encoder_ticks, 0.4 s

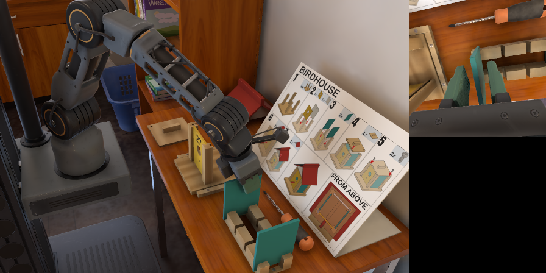R joints 54 22 98 22 49 114, 414 -376 119, 33 -1 -94, -1 -100 1, 29. Torso joints 356. Base. Camera 82 -906 678, 32 75 -58, 92 -39 0
2664,2300,3163,2296,2605,3341,29,356,0,0,2048

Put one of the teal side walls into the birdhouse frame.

2664,2301,3161,2296,2605,3341,0,356,0,0,2048
